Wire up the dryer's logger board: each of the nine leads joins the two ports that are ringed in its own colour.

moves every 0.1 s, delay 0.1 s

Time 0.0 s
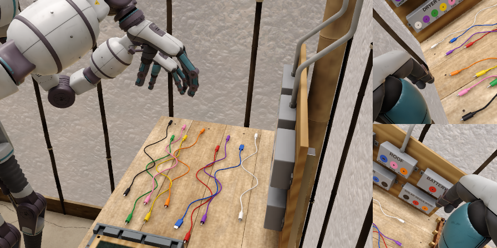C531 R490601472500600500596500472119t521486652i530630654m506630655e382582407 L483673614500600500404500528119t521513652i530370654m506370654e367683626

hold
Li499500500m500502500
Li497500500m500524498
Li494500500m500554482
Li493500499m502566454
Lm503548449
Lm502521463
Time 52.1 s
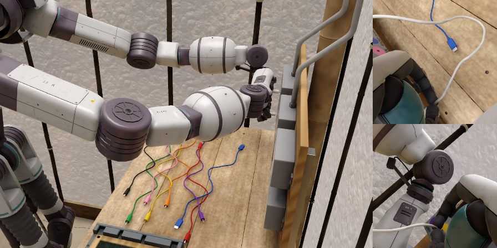C531 R580648556549567555516431570000t524547633i528567635m509554579e467612436 L587685578550582527526456586000t525453633i528433635m509446580e462627602

R514504492t501510495i502490495 L513502495t501490495i502510495m500498498
R515504492t501512494i502489494 L514502495t500488495i502511494
R516504492t501514494i503487493 L515502494t499487494i501513493
R514505492t501515493i503486492 L513504495t499485493i502514492
R513506491t501516492i504484491 L512506495t499484492i500516491
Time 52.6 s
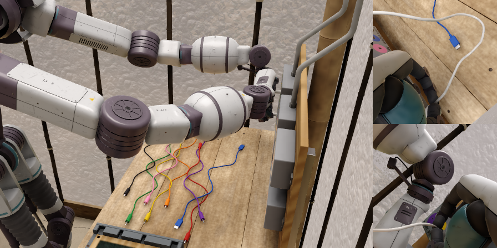C531 R582648555549567556515430570000t526547632i528567635m509556578e467613439 L589684577550582527526456586000t529452632i535434635m509444578e464623598

R513507492i503484491 L511506497i496514492
R513507494 L511506498i500516491
R513506493
R513505492 L513503496
hold
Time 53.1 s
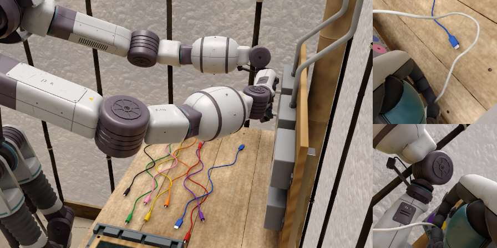C531 R582649555550567555515430570000t527548632i529567635m509556578e467613439 L589685577550582527527456586000t527452631i528433634m509444578e464624598

hold
hold
hold
hold
hold
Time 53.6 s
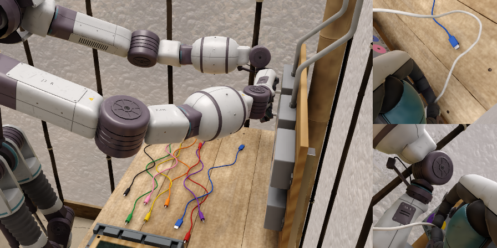C531 R582648555550567555515430570000t527548632i529567635m509556578e467613439 L589685577550582527527456586000t527452631i528433634m509444578e464624598

hold
R506502497i502485491 L506501498t500485494i503515492
R501499501t499508495i501492494m500499504 L500499501t499492497i502508496m500501504
R500499502t498496500i499505499m500499507 L500500502t498504500i500495499m500502509
R501499500t498489502i498512500m500497511 L500500500t497511501i498488500m500501509
R498496497t498488503i498513501m500499510 L498497498t497513502i498487501m500500508
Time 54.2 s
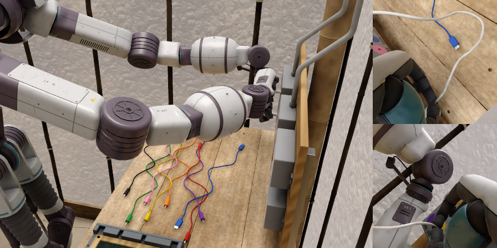C531 R582648555550567555516431570000t526546632i528570634m509554584e467612437 L588685577550582526527456586000t527454631i528430634m509446585e462626601

R493493494t498490501i498510501m500501507 L494491497t497512502i498490501m500499507
R482492490t499496499i499503500 L487481498t499504501i499497501
R470493487t500500499 L482473499500498500500
R456498487i500499500m500500501 L482474503499492499500t500498500i500501500
R447506487 L485482508499486497500
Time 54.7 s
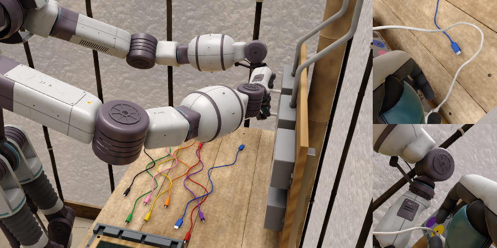C531 R573645552550567555516431570012t524535633i526581635m509555592e463610423 L583677577550582528525456586012t524465633i526419636m509445593e458630608

R443512486500500501500 L490492511499482496500
R445515483500502501500 L493497512499480496500
R450518477501506502500 L495499511498480496500
R454524470501510503500 L495500511498480496500
R461527464501515504500 L494501511498480496500
